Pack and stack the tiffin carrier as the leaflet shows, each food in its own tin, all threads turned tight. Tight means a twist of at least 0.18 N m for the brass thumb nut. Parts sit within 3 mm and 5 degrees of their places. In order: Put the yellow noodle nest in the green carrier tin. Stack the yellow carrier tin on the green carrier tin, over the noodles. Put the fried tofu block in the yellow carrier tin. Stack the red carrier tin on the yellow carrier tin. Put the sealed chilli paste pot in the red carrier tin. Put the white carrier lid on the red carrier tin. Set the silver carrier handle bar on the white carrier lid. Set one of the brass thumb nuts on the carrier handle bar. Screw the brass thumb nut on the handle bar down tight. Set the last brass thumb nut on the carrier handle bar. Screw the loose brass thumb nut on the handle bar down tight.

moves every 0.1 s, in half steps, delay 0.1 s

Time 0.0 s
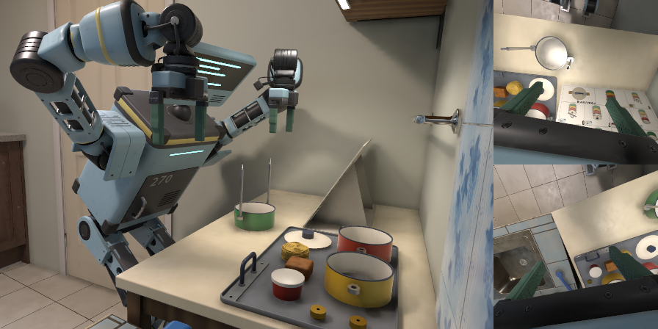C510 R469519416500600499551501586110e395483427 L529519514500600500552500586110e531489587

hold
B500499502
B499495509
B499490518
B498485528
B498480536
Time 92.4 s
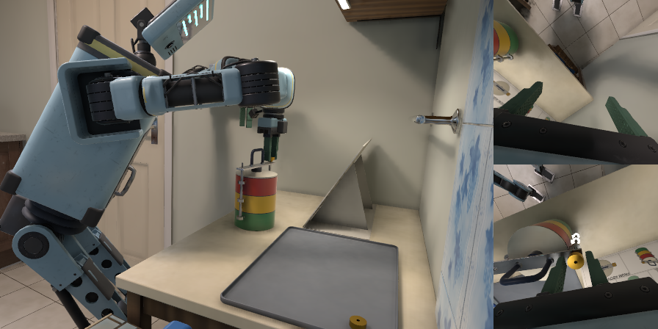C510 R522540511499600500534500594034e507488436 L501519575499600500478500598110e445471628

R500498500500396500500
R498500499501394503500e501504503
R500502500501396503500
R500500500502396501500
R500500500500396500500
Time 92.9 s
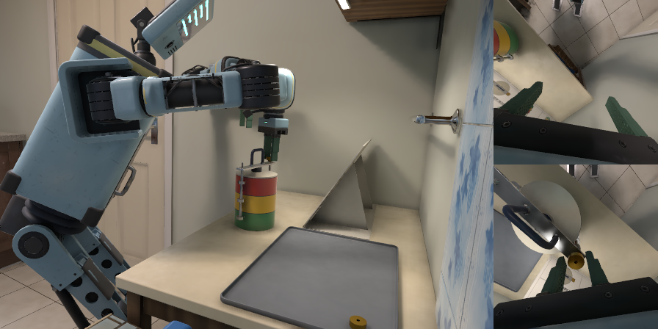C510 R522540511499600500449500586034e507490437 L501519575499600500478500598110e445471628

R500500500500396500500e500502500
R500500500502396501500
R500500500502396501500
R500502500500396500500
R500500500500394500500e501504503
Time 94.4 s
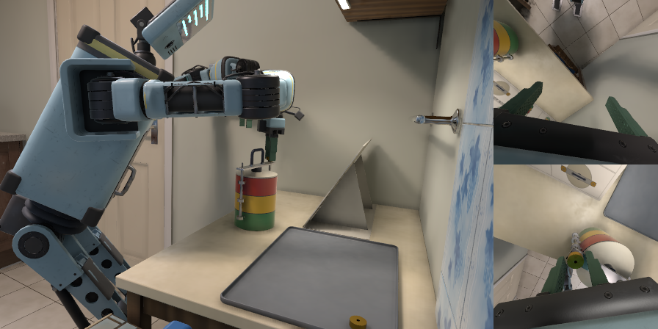C510 R522540511500600500539500408034e507495437 L501519575499600500478500598110e445471628

R500500500502404501500
R500498500500438500500
R500500500500478500500
hold
hold
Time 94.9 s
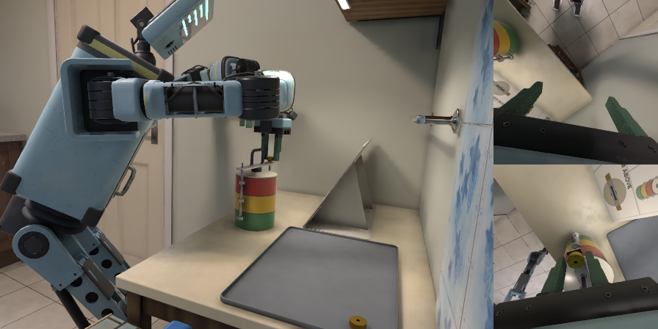C510 R522540511500600500576500436034e507495437 L501519575499600500478500598110e445471628

R500500500500520500482 L500504494500506494460
R500500500500542500500 L499508487503512488460
R500500500498572499500 L499514478503518482460
R500500500498596499500e500494500 L499516471503524477460
R500500500498606499500 L500516470502526475460
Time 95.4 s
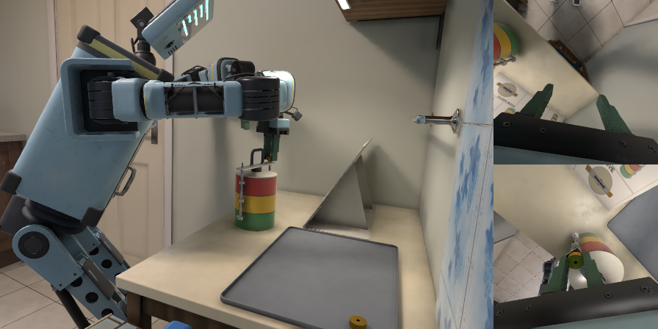C510 R522540511499600500536500407025e507495437 L500522570512599501492500600061e444472629

R500500500498608499500 L500516470500526474460
R500500500498608499500e499496497 L498516469498526473460
R500500500498608499500 L498518469498526473467
R501500498496610498500e499490502 L499518467496526474500
R501500498496610498500 L499516467496526474500
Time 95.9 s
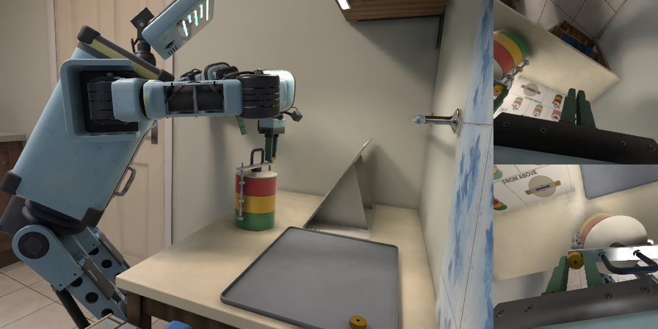C510 R522540511499600500440500420025e507494437 L500527562535593494516500599000e442475632

R500500500498608499500 L497516466493526475500
R498500499498608499500e499492497 L498516464493526475500
R498500499498610499500 L498516464491526475500e488518512
R498500499498608499500 L496514464491526475500e489524515
R498500499498608499500 L496512464490526476500e491532516
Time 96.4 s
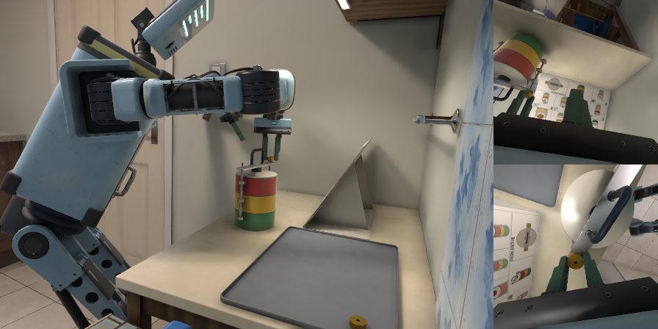C510 R522540511500600500400500499025e507492437 L499531553551583479537500593000e440480635

R500502500498608499500 L496514464488526478500e489534515
R500502500500610500500 L494516463486528477500
R498502499498610499500 L493514460486528477500
R498502499498608499500e499492502 L495512459485526479500
R498502499498608499500 L495514459484526480500
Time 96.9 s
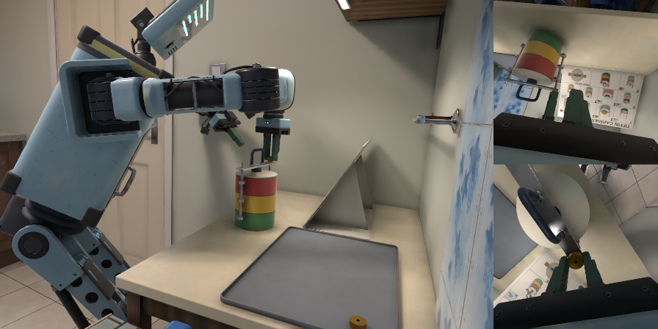C510 R522540511500600500455500589025e507490437 L498535541560566454561500579000e437491639

R498502499498608499500 L494514456482526482500
R498502499498608499500e498488499 L495514455482526482500
R498502499498608499500 L496514453482526482500
R498502499498608499500 L497514451481526483500
R498502499498608499500 L496514446478526484500
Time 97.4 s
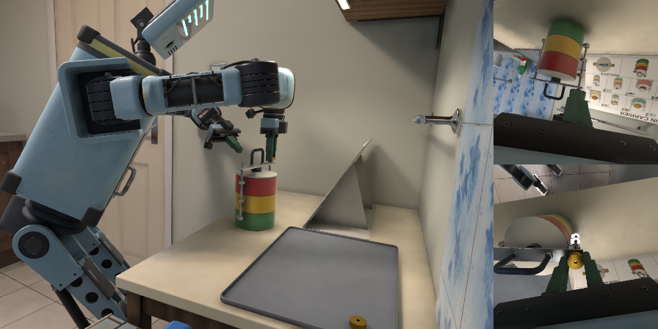C510 R522540511500600500551500586025e507488436 L496538529555546430579500562000e438504639

R498502499498610499500e498486504 L499514441478526484500
R498502499498608499500 L504516434481524488500e529568471
R498502499498594499510 L510514428482522490500e537572459
R500502500499520502509 L520510426485514494500
R500500500499440502500 L527508431493506497500
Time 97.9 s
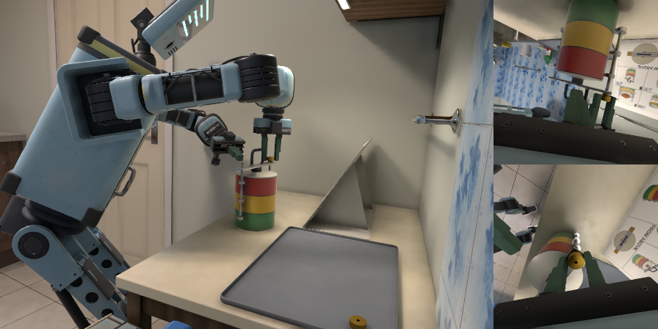C510 R522541511500600499597500523035e506485436 L498542513543528414589500545000e444518633

R500498500502402501500 L524506443
R500500500502396501500 L520502458
R500500500502398501500e501506498 L511502479500500500500
R500500500500394500500
R500500500500394500500
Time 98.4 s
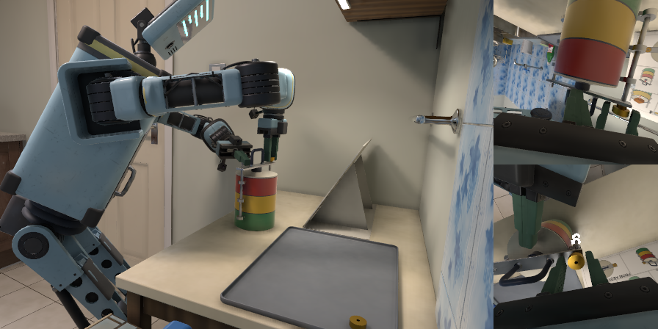C510 R522540511500600500534500594034e507489436 L503543501542526413590500543000e454525622

R500500500502396501500e501504503
R500500500502396501500
R500500500500396500500
R500502500499396502500
R500500500501396503500e501504503
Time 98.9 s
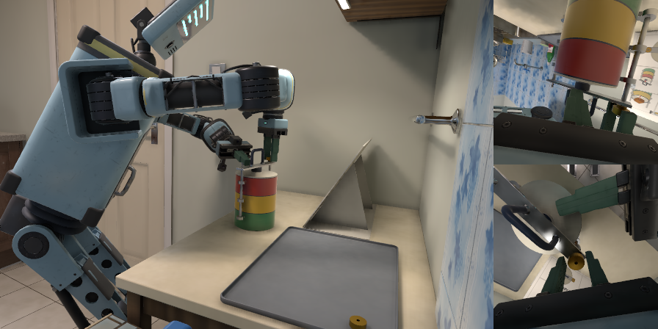C510 R522541511500600499441500581034e507491437 L503543501542526413590500543000e454525622

R500500500502396501500
R500500500502396501500
R500500500500396500500e500504500
R500500500500396500500
R500500500502396501500
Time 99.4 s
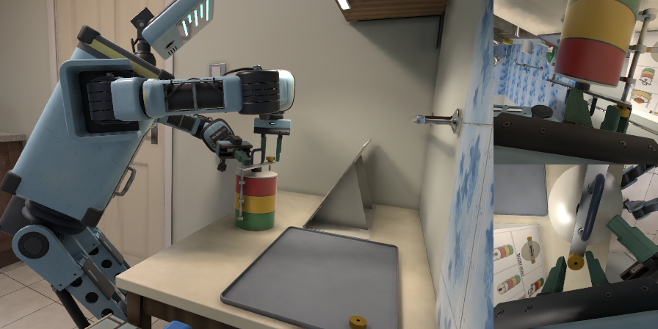C510 R522540511500600500400500507034e507492437 L503543501542526413590500543000e454525622

R500502500502396501500e501504503
R500500500500396500500
R500498500500396500500
R500500500502394501500
R500500500502396501500e501502503
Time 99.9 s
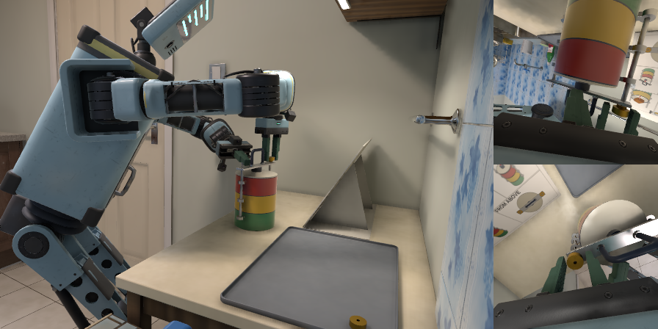C510 R522540511500600500446500416034e507494437 L503543501542526413590500543000e454524622

R500500500500396500500
R500500500500396500500
R500500500502396501500e500502500
R500500500501396503500
R500500500502396501500
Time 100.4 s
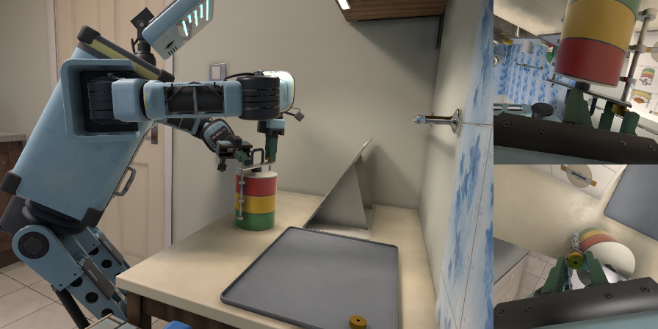C510 R522540511499600500539500408034e507495437 L503543501542526413590500543000e454524622

R500502500500402500500e500502500
R500500500500440500500
R500498500500478500500
R500500500
hold
